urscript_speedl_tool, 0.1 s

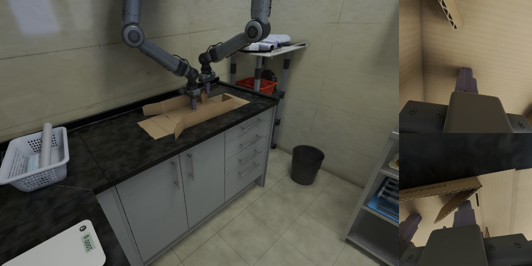R 24 468 1310, 0 100 0, 80 0 60, 0. L -65 523 1193, 0 100 0, 60 0 -80, 0. Base. Camera 1338, -3 51 86, 100 6 0

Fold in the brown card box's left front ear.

speedl(in_tool([-0.098, 0.046, -0.114, 0.00, 0.00, 0.00]), a=5) # right
rq_move(255) # right
speedl(in_tool([0.000, 0.000, 0.000, 0.00, 0.00, 0.00]), a=5) # left
rq_move(255) # left
set_base([0.000, 0.000, 0.00])
